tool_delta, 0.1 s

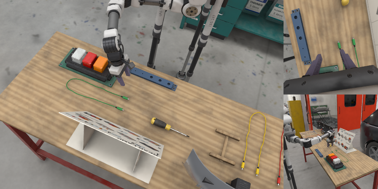R -3 983 674, 29 95 -11, -39 1 -92, 54. Base. Camera 1106, 7 86 51, 100 -8 0

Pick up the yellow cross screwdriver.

R546525515498515500499 B500500500
